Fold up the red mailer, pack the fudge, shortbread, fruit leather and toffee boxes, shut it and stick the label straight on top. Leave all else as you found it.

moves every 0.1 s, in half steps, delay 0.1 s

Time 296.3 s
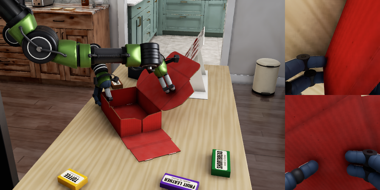C524 R527616527541585534513531406038t500471629i512525629m488527631e424556474 L455646543499598479563484424004t500509626i512483631m488492629e361572574

hold
Ri500504502
hold
Rm500502500
R496494501
R487476500500500494500 Lt500486490i500518491m500503498
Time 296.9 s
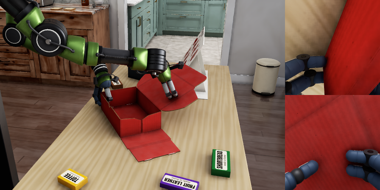C524 R528619526538586533512531406038t500471629i512527631m488526630e428553475 L455646543499598479563484424004t500509626i512483631m488492629e361572574

R477456500501500485500
R464438500500500481500
R451424501500500481500m500499500
R435418502
R420414503
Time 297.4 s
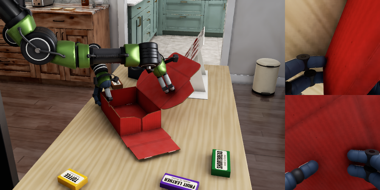C524 R523610527546582533515530406040t500471629i512529632m488528630e414562473 L455646543499598479563484424003t500508626i512483631m488492629e361572574

R404418502
R402430501i500499499
R426452499i500498499
R458474500 Lt500489493i500519490m500504499
hold
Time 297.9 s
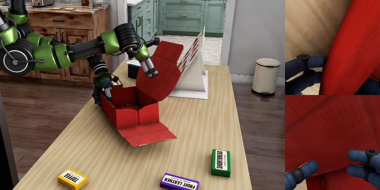C524 R507596527547582533515530406039t500471629i512528631m488527630e400568471 L455645543499598478563484424002t500507625i512484631m488491629e361572574

hold
hold
hold
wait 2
R497498497
Li500519489
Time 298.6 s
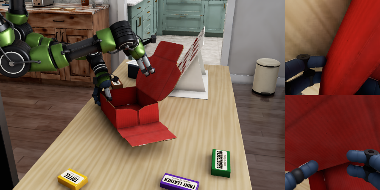C524 R506596527547582533515530406039t500471629i512528631m488527630e400569471 L455645543499598478563484424003t500507625i512484631m488491629e361572574

hold
R498498499
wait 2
L500500500500506500500
L502498501502512501500
L501498503504518499500i500520488
L501498503504522499500
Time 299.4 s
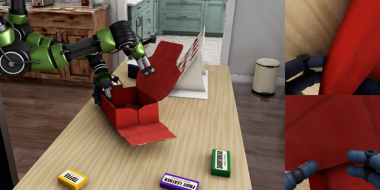C524 R506595527547582533515530406039t500471629i512528631m488527630e399569471 L455645544498598479560485422002t500507625i512484631m488491630e362573574

L501498503504522499500
L501498503506522500500
L499498502506522500500
L500498500508522501500
L500498500508522501500
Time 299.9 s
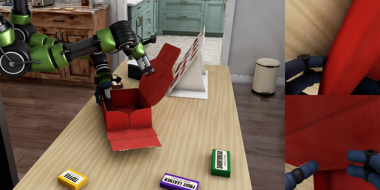C524 R506595527547582533515530406039t500471629i512528631m488527630e399569471 L455646544495599484549488414002t500507625i512484631m488491630e365573574

L500498500508522501500
L499500502508522501500t500489494i500520486m500504499
L499500502509522499500
L497500501509522499500
L497502501509522499500
